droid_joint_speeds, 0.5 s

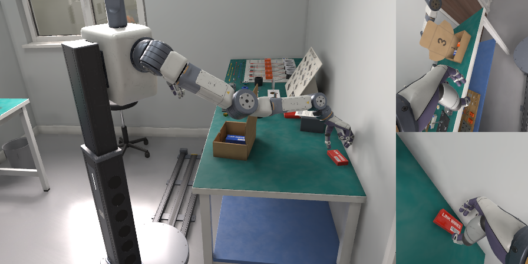R joints 46 34 -15 38 11 -52 20, 658 -604 67, -10 -18 -98, 84 -55 2, 57, tips 15 10 124, 24 84 125, 6 81 125, -10 40 66, -21 39 60. L joints 50 68 -70 126 82 -46 -45, 409 176 167, 26 0 -97, 1 100 0, 36, tips 15 -21 125, 24 -72 126, 6 -73 126, -10 -40 67, -22 -39 60. Torso joints 788. Base. Camera -537 -1214 764, 55 71 -44, 78 -63 -6

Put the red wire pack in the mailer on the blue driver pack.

[0.15, -0.08, -0.03, -0.39, -0.03, 0.22, -0.04, 0.36, 0.000, 0.000, 0.000, 0.000, 0.000, 0.000, 0.001, 0.006, 0.000, 0.000, 0.000, 0.000, 0.000, 0.000, 0.000, 0.00, -0.01, 0.00, -0.01, 0.00, -0.01, 0.01, 0.62, 0.000, 0.000, 0.000, 0.000, 0.000, 0.000, 0.000, 0.000, 0.000, 0.000, 0.000, 0.000, 0.000, 0.000, 0.000, 0.000, 0.000, 0.000, 0.000]
